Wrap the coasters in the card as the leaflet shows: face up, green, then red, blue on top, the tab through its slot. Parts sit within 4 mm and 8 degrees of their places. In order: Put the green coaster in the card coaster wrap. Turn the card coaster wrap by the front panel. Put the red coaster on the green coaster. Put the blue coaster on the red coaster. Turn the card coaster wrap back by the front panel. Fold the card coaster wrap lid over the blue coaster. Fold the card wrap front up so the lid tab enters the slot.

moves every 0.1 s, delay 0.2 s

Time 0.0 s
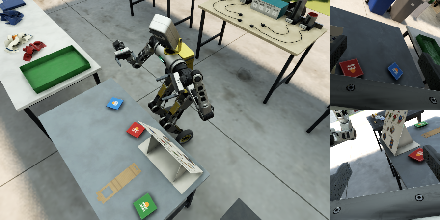C552 R433742544547507412412507453110e435801616 L492712449406529481471464589110e566763446

hold
R500498500 L500498500
R500493500e500493500 L500493500e500493500
R500487500e501486500 L500487500e500487500
R500481500e501480500 L500481500e500481500
R500476500e498477500 L500476500e500476499
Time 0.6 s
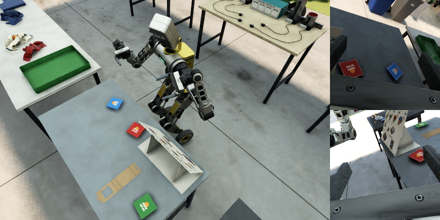C552 R433740544547507412412507453110e435800615 L492710449406529481471464589110e566762446

R500472500e495475499 L500472500e501472498
R500475500e497477499 L500475500e501475499
R500479500e500479500 L500479500e500479500
R500480500e501480501 L500480500e500480500
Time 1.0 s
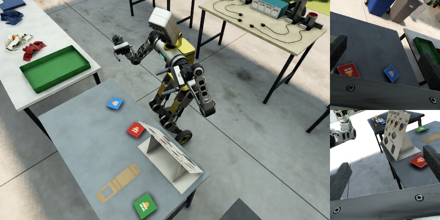C552 R433730544547507412412507454110e434790615 L492699449406529481471464589110e566752446

R500480500e500480500 L500480500e500480500
R500481500e501481500 L500481500e500481500
R500481500e501481500 L500481500e500481500
R500481500e501480500 L500481500e500481500
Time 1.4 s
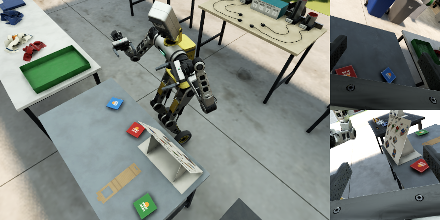C552 R433721544547507412412507453110e433781615 L492690449406529481471464589110e566743445

R500480500e501480500 L500480500e500480500
R500479500e500479500 L500479500e500479500
R500479500e500479500 L500479500e500479500
R500481500e501480501 L500481500e500481500
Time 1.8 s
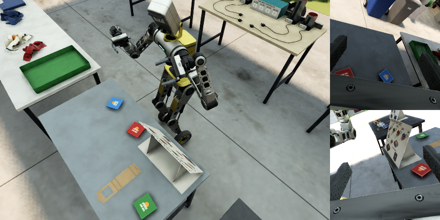C552 R433712544547507412412507453110e434773615 L492682449406529481471464589110e566734446

R500486500e505483501 L500486500e499486501
R500492500e505490501 L500492500e499493502
hold
hold
